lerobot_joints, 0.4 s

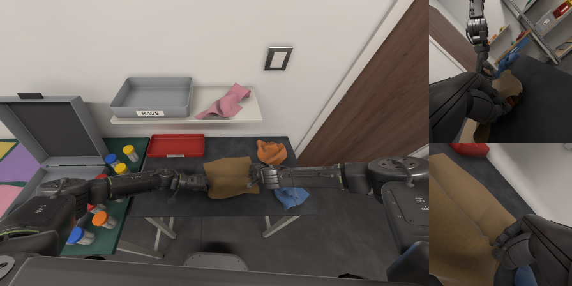R joints 67 40 -118 96 14 -43 93, 483 -154 22, -3 -1 -100, 98 21 -3, 0, tips 14 37 102, 18 47 105, 3 45 104, -10 42 102, -24 44 92. L joints 43 40 -92 79 -19 28 58, 414 55 18, 7 -47 -88, -13 87 -47, 0, tips 11 -40 103, 19 -38 104, 4 -42 106, -10 -37 101, -23 -39 92. Torso joints 844. Base. Camera 130 5 708, 63 4 -78, 6 -100 0
{"right_j1.pos": 67.0, "right_j2.pos": 39.6, "right_j3.pos": -118.2, "right_j4.pos": 96.2, "right_j5.pos": 14.2, "right_j6.pos": -42.7, "right_j7.pos": 92.6, "right_grip.pos": 0, "right_thumb_x.pos": 14.1, "right_thumb_y.pos": 37.3, "right_thumb_z.pos": 102.3, "right_index_x.pos": 18.4, "right_index_y.pos": 47.1, "right_index_z.pos": 105.4, "right_middle_x.pos": 3.4, "right_middle_y.pos": 45.1, "right_middle_z.pos": 104.1, "right_ring_x.pos": -10.1, "right_ring_y.pos": 42.1, "right_ring_z.pos": 102.4, "right_little_x.pos": -23.5, "right_little_y.pos": 43.5, "right_little_z.pos": 91.6, "left_j1.pos": 42.5, "left_j2.pos": 39.8, "left_j3.pos": -91.9, "left_j4.pos": 78.9, "left_j5.pos": -19.2, "left_j6.pos": 28.1, "left_j7.pos": 58.4, "left_grip.pos": 0, "left_thumb_x.pos": 11.1, "left_thumb_y.pos": -40.0, "left_thumb_z.pos": 103.3, "left_index_x.pos": 18.8, "left_index_y.pos": -37.6, "left_index_z.pos": 104.0, "left_middle_x.pos": 4.0, "left_middle_y.pos": -42.3, "left_middle_z.pos": 105.6, "left_ring_x.pos": -10.0, "left_ring_y.pos": -36.8, "left_ring_z.pos": 101.3, "left_little_x.pos": -23.1, "left_little_y.pos": -39.4, "left_little_z.pos": 92.1, "t1.pos": 844.0, "forward.pos": 0.0, "left.pos": 0.0, "turn_left.pos": 0.0}

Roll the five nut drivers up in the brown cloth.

{"right_j1.pos": 67.0, "right_j2.pos": 39.6, "right_j3.pos": -118.1, "right_j4.pos": 96.2, "right_j5.pos": 14.2, "right_j6.pos": -42.7, "right_j7.pos": 92.7, "right_grip.pos": 0, "right_thumb_x.pos": 14.5, "right_thumb_y.pos": 48.5, "right_thumb_z.pos": 97.2, "right_index_x.pos": 16.7, "right_index_y.pos": 37.7, "right_index_z.pos": 102.0, "right_middle_x.pos": 3.6, "right_middle_y.pos": 43.2, "right_middle_z.pos": 103.0, "right_ring_x.pos": -10.2, "right_ring_y.pos": 42.0, "right_ring_z.pos": 102.4, "right_little_x.pos": -23.5, "right_little_y.pos": 43.5, "right_little_z.pos": 91.6, "left_j1.pos": 45.9, "left_j2.pos": 36.7, "left_j3.pos": -94.7, "left_j4.pos": 73.7, "left_j5.pos": -21.2, "left_j6.pos": 35.7, "left_j7.pos": 59.2, "left_grip.pos": 0, "left_thumb_x.pos": 15.0, "left_thumb_y.pos": -58.1, "left_thumb_z.pos": 94.6, "left_index_x.pos": 16.4, "left_index_y.pos": -29.4, "left_index_z.pos": 99.6, "left_middle_x.pos": 4.2, "left_middle_y.pos": -35.6, "left_middle_z.pos": 102.0, "left_ring_x.pos": -10.2, "left_ring_y.pos": -37.7, "left_ring_z.pos": 101.7, "left_little_x.pos": -23.1, "left_little_y.pos": -39.4, "left_little_z.pos": 92.1, "t1.pos": 844.0, "forward.pos": -0.1, "left.pos": 0.0, "turn_left.pos": 0.0}
